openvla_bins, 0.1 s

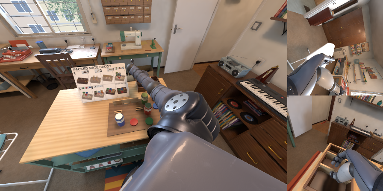R 1 -170 944, -1 39 92, 98 -18 9, 19, tips 15 30 125, 24 64 126, 6 64 125, -10 41 64, -22 40 59. L -607 128 19, -67 -65 36, 71 -70 7, 96, tips 15 12 123, 21 -106 124, 4 -106 125, -13 -107 122, -28 -104 102. Base. Head -57 47. Camera 674, 0 -68 -74

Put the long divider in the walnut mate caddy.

124 130 120 127 119 119 52 128 128 128 128 128 128 128 128 128 128 128 128 128 128 128 128 128 128 128 128 128 255 128 128 128 128 128 128 128 128 128 128 128 128 128 128 128 128 128 128 128 128
